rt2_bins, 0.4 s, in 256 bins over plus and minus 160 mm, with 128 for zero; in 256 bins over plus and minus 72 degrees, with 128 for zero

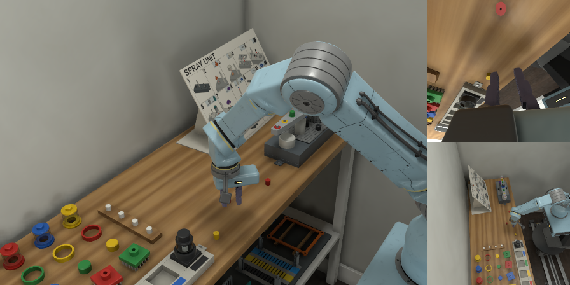R 529 120 72, 1 0 -100, -66 -75 0, 25. Base. Camera -19 835 807, 53 -66 -53, -79 -61 -4

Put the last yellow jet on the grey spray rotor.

0 125 173 109 128 127 130 168 128 128 128
